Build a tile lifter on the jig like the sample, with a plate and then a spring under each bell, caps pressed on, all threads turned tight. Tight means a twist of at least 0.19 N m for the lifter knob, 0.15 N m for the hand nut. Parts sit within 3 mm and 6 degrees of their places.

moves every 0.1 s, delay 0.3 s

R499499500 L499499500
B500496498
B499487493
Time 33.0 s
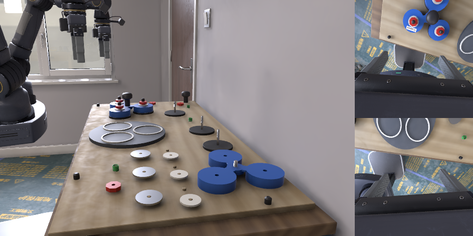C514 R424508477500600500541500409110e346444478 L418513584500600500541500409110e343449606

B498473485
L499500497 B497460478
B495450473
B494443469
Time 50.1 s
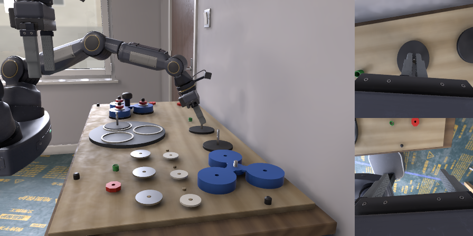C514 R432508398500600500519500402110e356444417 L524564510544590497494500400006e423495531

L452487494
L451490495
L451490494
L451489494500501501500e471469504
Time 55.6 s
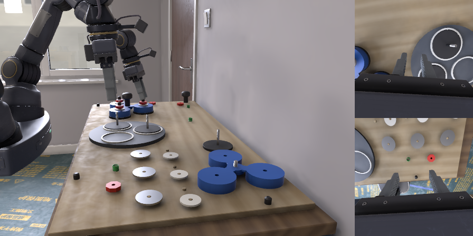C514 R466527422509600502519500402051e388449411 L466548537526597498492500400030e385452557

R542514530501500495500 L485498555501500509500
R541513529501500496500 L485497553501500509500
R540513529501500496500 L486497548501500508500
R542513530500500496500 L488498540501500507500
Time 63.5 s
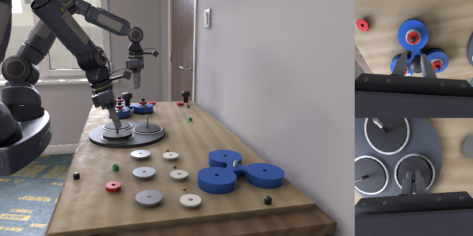C514 R451564482529595507524500403006e404450434 L454547581500600499492499400030e383456571

hold
hold
hold
R499499499500500500524
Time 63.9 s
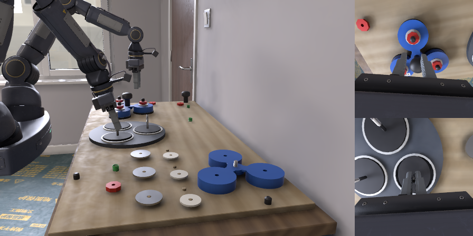C514 R451565482529595507524500403006e405450435 L454547581500600499492499400030e383456571

hold
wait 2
R499500500
hold
R499498500 L501500500500500500507
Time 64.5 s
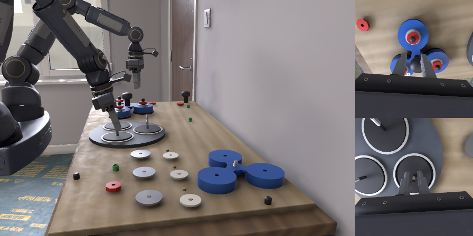C514 R451565482529595507524500403028e405450435 L454547581500600499492499400030e383456571

R499488499 L509501503500499498500
R500477498 L519503507500499495500
R502467492500500501500 L532505512500499493500
R505465483499500502540 L541506516500499491500
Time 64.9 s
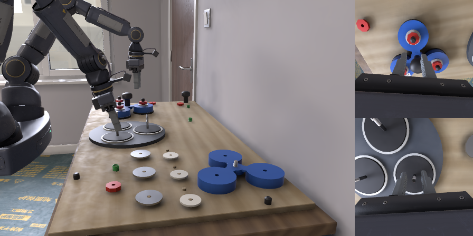C514 R451563482529595507524500403030e404450434 L455547582501600499492499400032e384457571

R511477468499500503540 L548507518500499489500
R516491454499500504540 L551507519499499488500
R518501448499500505540 L551508518499499489500
R519503447499500505530 L552508519500499488500
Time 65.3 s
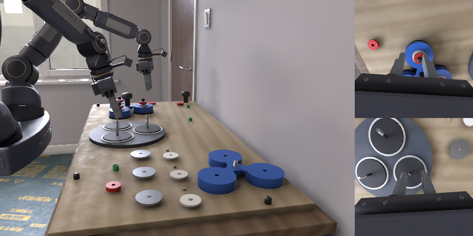C514 R455550472526596506524500403041e396448424 L475551589515599499494500400037e393464574

R518503449499500504500 L551507519500499488500
R517503448498500504500 L550507519500499488500
R518503448498500504500 L547509518500499489500
R518503448498500504500 L543512516499499490500
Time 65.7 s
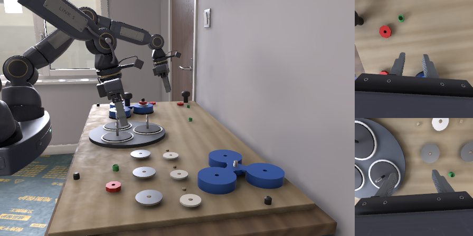C514 R463552450519598505524501403078e395449417 L498554598531595498496500400037e404478577

R518503448498500504500 L529516511500500493500
R517503449499500505500e515513486 L515518506500500495500
R518503447499500505500 L506511502
R518503447498500504500
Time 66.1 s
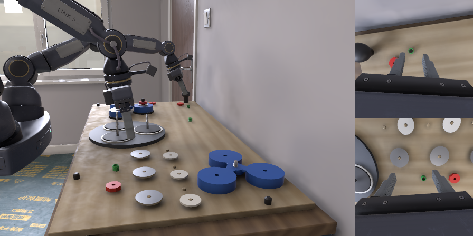C514 R472553427512599503524500403078e398452413 L513561604542591498496500400037e414497578

R518503449498500504500
R517504450499500504500
R517506451499500504500 L498500500
R515508456498500504500
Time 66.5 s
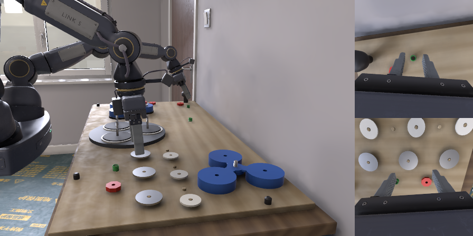C514 R479554407506600502524500403078e406459407 L514563604544590498496500400037e415499579

R510514470
R505518484499500501500
R501512495
hold
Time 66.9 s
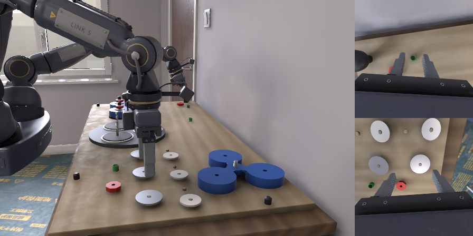C514 R486559389500600500525500403078e414468402 L514563604543590498496500400037e415499579

R499499500
hold
hold
hold
R498499501
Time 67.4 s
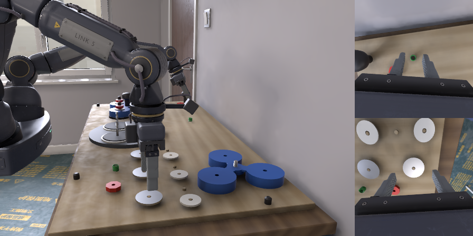C514 R486562388500600500525500403078e416470402 L514563604543590498496500400037e415499579

hold
R499499501
R499499501
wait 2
R499506500
R499513500
R498518500
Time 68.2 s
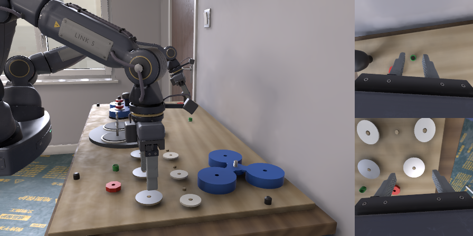C514 R486562388500600500525500403078e416470402 L514563604543590498496500400037e415499579

R498518500
R498516500
R499512500500500500460
R499507500500500500460
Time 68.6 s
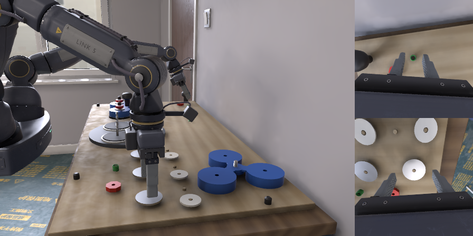C514 R486569388500600500525500403078e418473401 L514563604543590498496500400037e415499579

R499504501500500499460
hold
R499499500500500500460
R499499500500500500460
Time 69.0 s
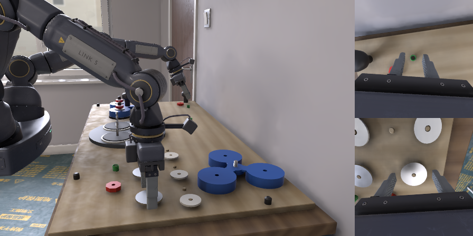C514 R486573388500600500525500403078e419474400 L514563604543590498496500400037e415499579

R499499500500500500490
R499499500500500500490
R499499500500500500490
hold
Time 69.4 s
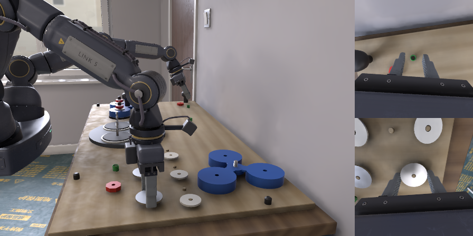C514 R486573388500600500525500403057e419474400 L514563604543590498496500400037e415499579

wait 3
R499489501
R498478504
R495472516
R491473529
R487478540
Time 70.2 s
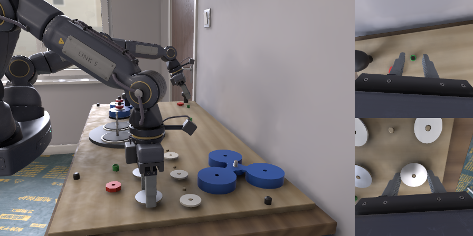C514 R486571388500600500525500403057e418472401 L514563604543590498496500400037e415499579

R485485547
R484488550
R484489551
R484489550
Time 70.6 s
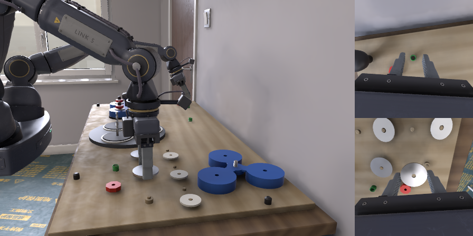C514 R482561402500600500525500403057e412463407 L514563604543590498496500400037e415499579

R484489550
R484489550e494492511
R484489550
R484489549
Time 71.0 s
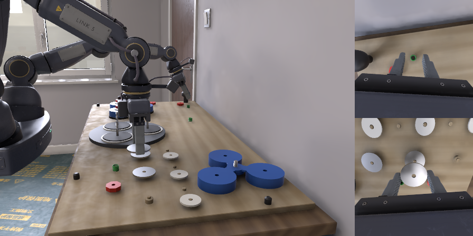C514 R475556424500600500524500403057e407457414 L514563604543590498496500400037e415499579

R484489550
R484489549
R484489550
R484489549
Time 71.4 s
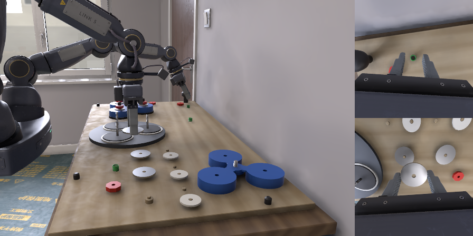C514 R468552445500600499524499403057e405454419 L514563604543590498496500400037e415499579

R484490549
R485493547
R486497544
R490506530
